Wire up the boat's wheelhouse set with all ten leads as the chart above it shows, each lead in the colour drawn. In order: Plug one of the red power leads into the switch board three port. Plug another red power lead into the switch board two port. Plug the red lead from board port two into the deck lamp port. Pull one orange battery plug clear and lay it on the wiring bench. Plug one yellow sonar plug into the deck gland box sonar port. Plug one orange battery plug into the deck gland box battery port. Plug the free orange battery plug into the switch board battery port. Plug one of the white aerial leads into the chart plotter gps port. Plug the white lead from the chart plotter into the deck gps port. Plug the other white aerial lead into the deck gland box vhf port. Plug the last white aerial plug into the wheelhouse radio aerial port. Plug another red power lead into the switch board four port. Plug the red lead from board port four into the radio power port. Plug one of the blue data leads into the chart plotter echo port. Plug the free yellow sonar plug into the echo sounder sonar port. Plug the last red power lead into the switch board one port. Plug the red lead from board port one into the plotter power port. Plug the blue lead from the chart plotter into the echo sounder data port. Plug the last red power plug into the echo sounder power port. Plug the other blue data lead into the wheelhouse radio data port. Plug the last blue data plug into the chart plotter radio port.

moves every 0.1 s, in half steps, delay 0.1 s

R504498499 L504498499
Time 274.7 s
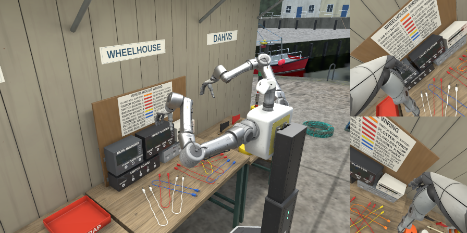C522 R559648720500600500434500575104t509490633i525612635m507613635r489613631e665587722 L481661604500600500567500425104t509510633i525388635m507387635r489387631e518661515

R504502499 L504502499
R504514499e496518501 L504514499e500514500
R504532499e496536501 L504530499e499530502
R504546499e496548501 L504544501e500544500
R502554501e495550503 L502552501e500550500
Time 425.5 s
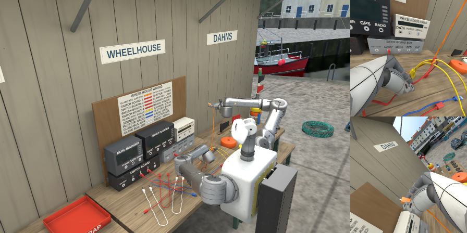C522 R567665710426521565566500575003t516537634i517562635m507549567r489547560e668647631 L559768669547573549573500431000t517459636i518442636m507453580r489457571e505706558

R520462529505504504500 L480504475t502488496i502512496
R522458532505504504500 L479504473t503473489i505528488m500500497r500499498
R523458534503506505500 L479506475t505460478i508542476r500500497
R523458534503506505500 L479506475t506456475i509544472m500500496r500500497
R523458534505504504500t504520493i503482493 L479506475t506456475i509543473m500500497r500500497
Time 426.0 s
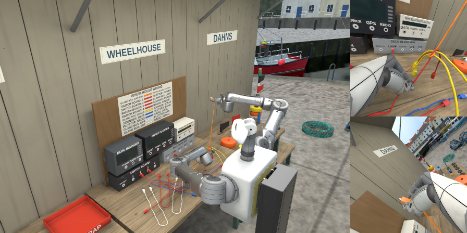C522 R573656719429516568569501572003t516537634i517562635m507549567r489547560e668647631 L553770664547573549573500431000t517458635i518444636m507453577r489456569e497707555

R524458532505504504500t505525490i504479491 L479506475500500500500t506457476m500500497r500500497
R524456532505504504500t505529488i505475488 L480506475t506457476m500500497r500500497
R522454532505504504500t506532485i506472486 L479508475t506457476m500500497r500499497
R520456531505504504500t506535483i506468483 L479508473t506457476m500500497r500499497
R517458528505504504500t507538480i508465480 L479506475t506457476m500500497r500499497
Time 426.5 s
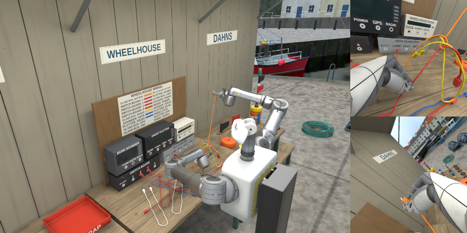C522 R578645729430512571571500570002t516538634i517562635m507549567r489547560e668646631 L548771658547573550573500431000t517457635i518443636m507453573r489456564e490708550

R516458524503504503500t507538481 L479506475t506457476m500500497r500499497
R514456523503504503500t507538481 L479506475t506457476m500500497
R514456523505504504500t507538481 L479508473t506457476m500499498r500499498
R514458521505504504500t507538480e482480503 L477508474t506457476m500499498r500499499
R514458521504504501500t507538480 L479508475t506457476m500499499
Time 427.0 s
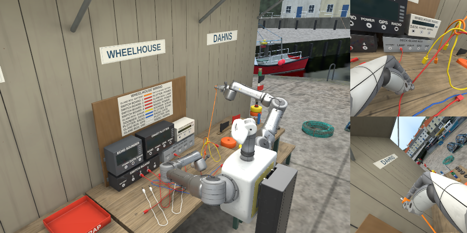C522 R582635737433507573574501568002t516538634i517562634m507549567r489547560e665643632 L542773652547573550573500431000t517457635i518443636m507452568r489454560e484709546

R514454521504504501500t507538480 L479506475t506457476
R514458521503504503500t507537481 L480506475t506457476
R513464519503504503500t507537481 L481504480t506457476
R510472514504502501500t507537481 L486504483t506457476
R506482506t507537481 L493502488t506457476
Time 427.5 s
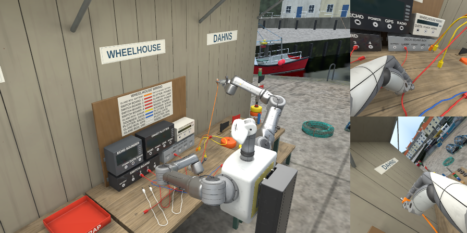C522 R586625743435504576576500565002t517538634i517562635m507549567r489547560e662640632 L537775647547573550573500431000t517457635i518443636m507452568r489454560e479709542

Rt507537481 Lt506457476
Rt507537481 L499498496t506457476
Rt507537481 Lt506457476
Rt507537481 Lt506457476
Rt507537481 Lt506457476
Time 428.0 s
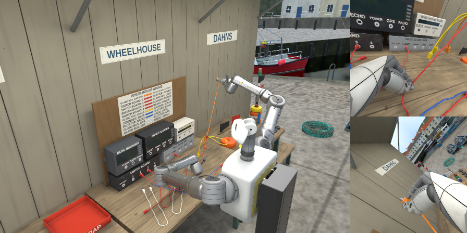C522 R586624744435504576576500565002t517538634i517562635m507549567r489547560e662640632 L536775647547573549573500431000t517457635i518443636m507452568r489454560e478710541

Rt507537481 Lt506457476
Rt507537481 Lt506457476
Rt506537481 Lt506457476
Rt506537481 Lt506457476
Rt506537481 Lt506457476
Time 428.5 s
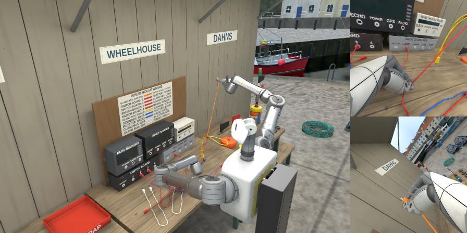C522 R586624744435504576576500565002t517538634i517562635m507549567r489547560e662640632 L536775647547573549573500431000t517457635i518443636m507452568r489454560e478710541

Rt506537481 Lt506457476
Rt506537481 Lt506457476
Rt506537481 Lt506457476
Rt506537481 Lt506457476
Rt506537481 Lt506457476
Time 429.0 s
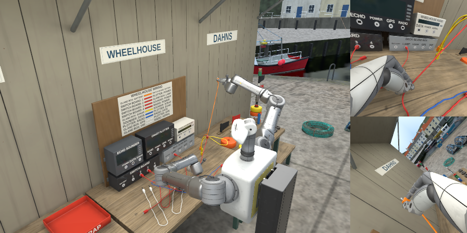C522 R586624744435504576576500565002t517538634i517562635m507549567r489547560e662640632 L536775647547573549573500431000t517457635i518443636m507452568r489454560e478710541

Rt506537481 Lt506457476
Rt506537481 Lt506457476
Rt506537481 Lt506457476
Rt506537481 Lt506457476
Rt506537481 Lt506457476
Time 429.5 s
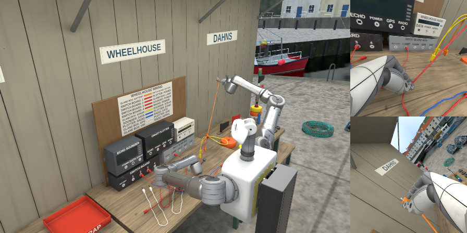C522 R586624744435504576576500565002t517538634i517562635m507549567r489547560e662640632 L536775647547573549573500431000t517457635i518443636m507452568r489454560e478710541

Rt506537481 Lt506457476
Rt506537481 Lt506457476
Rt506537481 Lt506457476
Rt506537481 Lt506457476
Rt506537481 Lt506457476
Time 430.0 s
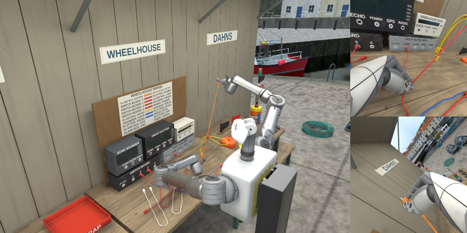C522 R586624744435504576576500565002t517538634i517562635m507549567r489547560e662640632 L536775647547573549573500431000t517457635i518443636m507452568r489454560e478710541

Rt506537481 Lt506457476
Rt506537481 Lt506457476
Rt506537481 Lt506457476
Rt506537481 Lt506457476
Rt506537481 Lt506457476
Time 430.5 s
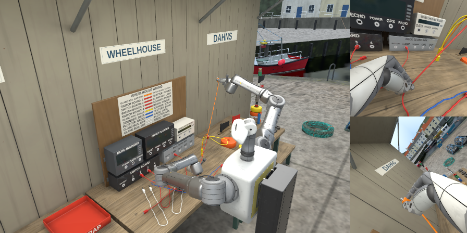C522 R586624744435504576576500565002t517538634i517562635m507549567r489547560e662640632 L536775647547573549573500431000t517457635i518443636m507452568r489454560e478710541

Rt506537481 Lt506457476
Rt506537481 Lt506457476
Rt506537481 Lt506457476
Rt506537481 Lt506457476
Rt506537481 Lt506457476
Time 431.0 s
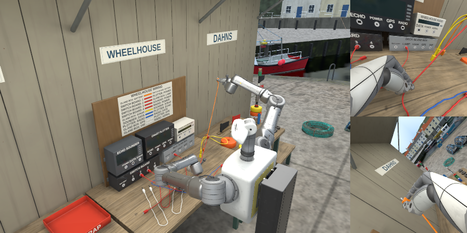C522 R586624744435504576576500565002t517538634i517562635m507549567r489547560e662640632 L536775647547573549573500431000t517457635i518443636m507452568r489454560e478710541

Rt506537481 Lt506457476
Rt506537481 Lt506457476
Rt506537481 Lt506457476
Rt506537481 Lt506457476
Rt506537481 Lt506457476
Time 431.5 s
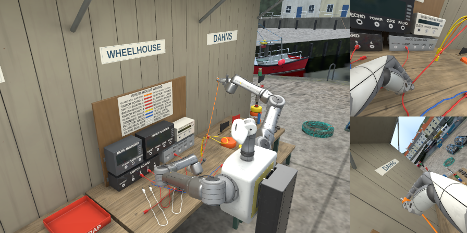C522 R586624744435504576576500565002t517538634i517562635m507549567r489547560e662640632 L536775647547573549573500431000t517457635i518443636m507452568r489454560e478710541

Rt506537481 Lt506457476
Rt506537481 Lt506457476
Rt506537481 Lt506457476
Rt506537481 Lt506457476
Rt506537481 Lt506457476
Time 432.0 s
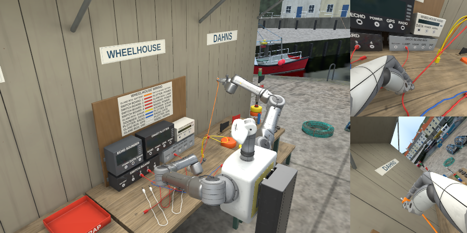C522 R586624744435504576576500565002t517538634i517562635m507549567r489547560e662640632 L536775647547573549573500431000t517457635i518443636m507452568r489454560e478710541

Rt506537481 Lt506457476
Rt506537481 Lt506457476
Rt506537481 Lt506457476
Rt506537481 Lt506457476
R498502493t506537481 Lt506457476
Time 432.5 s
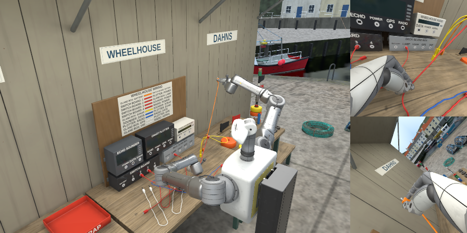C522 R586624744435504576576500565002t517538634i517562635m507549567r489547560e662640632 L536775647547573549573500431000t517457635i518443636m507452568r489454560e478710541

R495516488498500499500t506537481 Lt506457476
R493532483497498497500t506537481 Lt506457476
R490544478497498497500t506537481 Lt506457476
R489548476497498497500t506537481 Lt506457476
R487550475495496494500t506537481 Lt506457476
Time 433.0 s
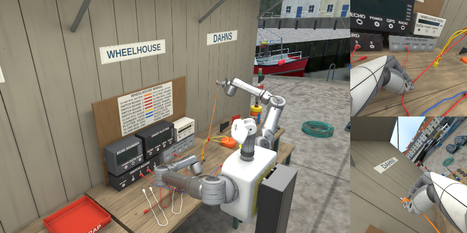C522 R584632741434506575575500566002t517538634i517562635m507549567r489547560e664643632 L536775647547573549573500431000t517457635i518443636m507452568r489454560e478710541

R487552475495496494500t506537481 Lt506457476
R487552473495496496500t506537481 Lt506457476
R487554475495496496500t505535482i507466481 Lt506457476
R487554475495496494500t505536482 Lt506457476
R487552475t505535482 Lt506457476
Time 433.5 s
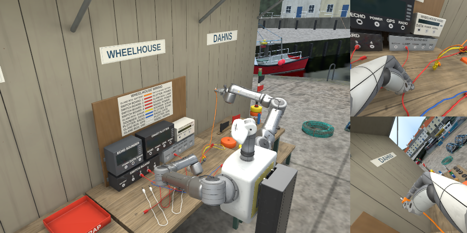C522 R581647735432512572573500568002t517538634i517562635m507549567r489547560e666646632 L536775646547573549573500431000t517457635i518443636m507452568r489454560e478710541

R487552475495498496500t504528488i505473487r500501499 Lt506457476
R488548478495496496500t502520493i503480492m500500499 Lt506457476
R489538480497496497500t503519493i503482493 Lt506457476
R495526484497498497500t502519493 Lt506457476
R497512491t503517494i503484494m500500501 Lt506457476
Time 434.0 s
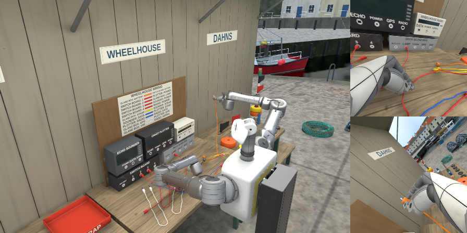C522 R578660731431516570571500570002t516537634i517563635m507549566r489547559e667647632 L536775647547573549573500431000t517457635i518443636m507452568r489454560e478710541

Rt503517494r500499501 Lt506457476
Rt502517494 Lt506457476
Lt506457476
Lt506457476
Lt506457476
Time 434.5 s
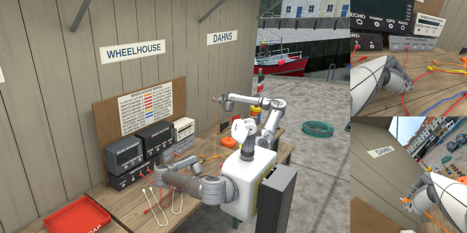C522 R577661730431517570571501570002t516537634i518563635m507549567r489547560e666647632 L536775647547573549573500431000t517457635i518444636m507452568r489454560e478710541

R500496494 Lt506457476
Lt506457476
Lt506457476
R501496496 Lt506457476
Lt506457476
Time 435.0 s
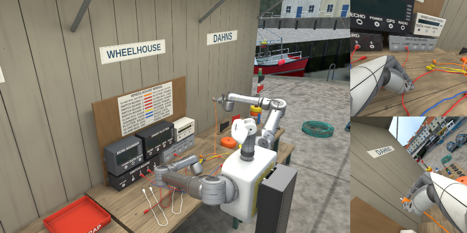C522 R577661730431517570571501570002t516537634i518563635m507549567r489546560e667647632 L536775647547573549573500431000t517457635i518444636m507452568r489454560e478710541

Lt506457476
L501506498t506457476
L501518498t506457476
L501530496t506457476
L499536496t506458476i509542473
L499534496t504468483i506532482m500500502r500501502
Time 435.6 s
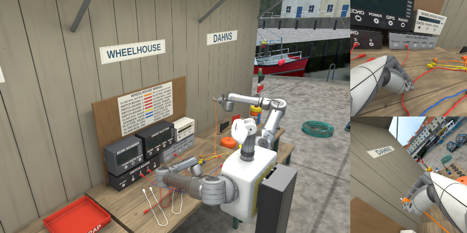C522 R577661730431517570571501570002t516537634i518563635m507549567r489546560e667647632 L536781647547573549573500431000t517457635i518444636m507452568r489454560e480713541

L499526496t500492495i501507495m500502507r500502506
L501514498t498512499i498487499m500500509r500503508
Lt497516500i498483500m499499508r500501506
L501498496t497518501i498482500m500499504r500501506
Lt498509500i499490500m500500502
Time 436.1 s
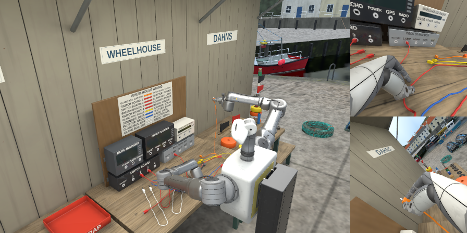C522 R577661730431517570571501570002t516537634i518563635m507549567r489546560e667647632 L536785647547573549573500431015t515471634i516428635m507452578r489456569e481716541

Lt500502500i500498500m500501501
L499496496i500502500m500501501
L494484492t500499500m500501501
L488468486t500499500m500500502
L482454478
